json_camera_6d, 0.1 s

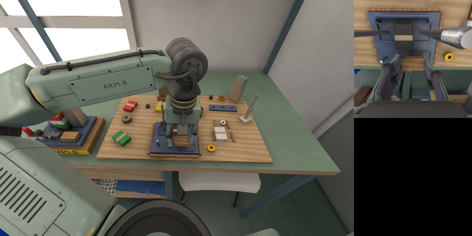R 13 62 458, -1 69 73, 100 3 -1, 49. Base. Head -17 47. Camera 456, 0 -68 -73
{"arm": {"position": [0.013, 0.062, 0.458], "rotation": [0.031, -0.727, 0.686, 0.999, 0.029, -0.014], "gripper": 0.049}, "base": [0.000, 0.000, 0.000], "head": [-0.303, 0.816]}

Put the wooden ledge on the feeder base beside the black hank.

{"arm": {"position": [0.030, 0.070, 0.466], "rotation": [0.031, -0.727, 0.686, 1.000, 0.024, -0.019], "gripper": 0.044}, "base": [0.000, 0.000, 0.000], "head": [-0.303, 0.816]}
